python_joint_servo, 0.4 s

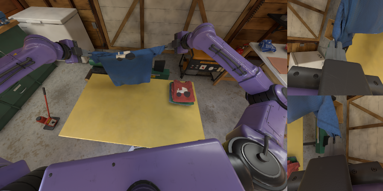R joints 78 62 118 105 -86 -66 -40, 636 -227 355, 71 37 -60, 64 1 77, 3. L joints 112 65 77 105 -80 -49 -42, 635 229 356, 71 -38 -59, -64 0 -77, 4. Torso joints 780. Base. Head -8 58. Camera 119 -10 681, 53 -7 -85, -14 -99 0
right.servo_j([1.367, 1.086, 2.053, 1.827, -1.502, -1.153, -0.696])
right.gripper.move(0.003)
left.servo_j([1.956, 1.135, 1.352, 1.832, -1.398, -0.863, -0.740])
left.gripper.move(0.004)
torso.move(0.780)
base.move(0.000, 0.000, 0.000)
head.move(-0.138, 1.011)

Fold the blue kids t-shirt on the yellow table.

right.servo_j([1.294, 1.015, 2.050, 1.725, -1.652, -0.999, -0.784])
right.gripper.move(0.005)
left.servo_j([1.874, 1.067, 1.323, 1.730, -1.536, -0.678, -0.794])
left.gripper.move(0.006)
